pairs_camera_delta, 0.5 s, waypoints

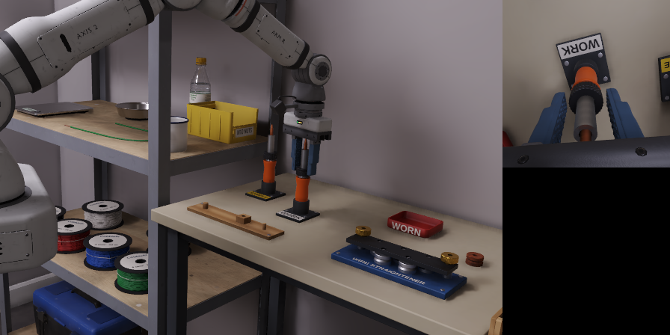R 121 0 1329, -5 97 25, -63 -23 74, 41. Base. Camera 449, 5 -97 -26

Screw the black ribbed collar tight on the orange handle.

position x=+0 y=+0 z=+0 rotation rx=+1.7 ry=-34.0 rz=-9.0 grip=-40
